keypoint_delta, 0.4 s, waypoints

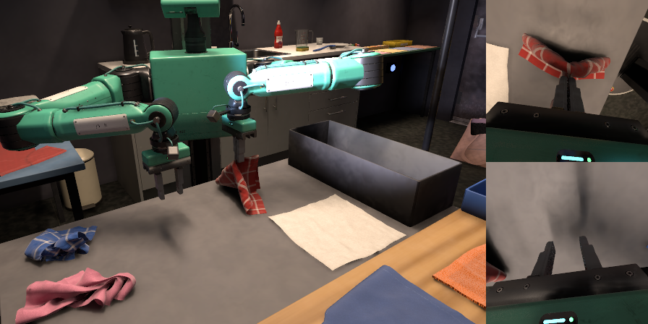R -197 442 835, 1 100 1, -83 1 -55, 40. L -18 404 968, 0 100 -1, -55 0 83, 2. Base. Camera 534, -1 40 92, 100 2 0

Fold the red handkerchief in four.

L506472503503500496498500503 B500500500
